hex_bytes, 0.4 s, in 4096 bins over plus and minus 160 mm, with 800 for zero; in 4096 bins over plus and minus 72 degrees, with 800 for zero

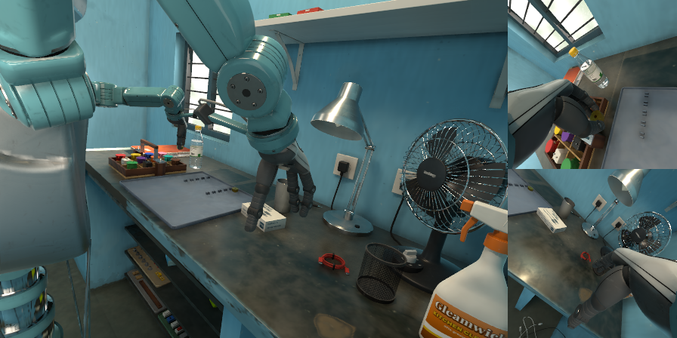R 61 171 382, 0 100 0, 71 0 71, 96, tips 15 -12 123, 21 106 124, 4 106 125. L -282 225 1082, 3 100 1, 9 0 -100, 18, tips 16 -30 124, 21 -64 126, 4 -62 125. Base. Camera 376, 3 25 97, 99 -13 0

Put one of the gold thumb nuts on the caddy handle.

8008008008008008000008008008008008008008008008004A974C9767FA807881F60800800800800800800800800800800800800
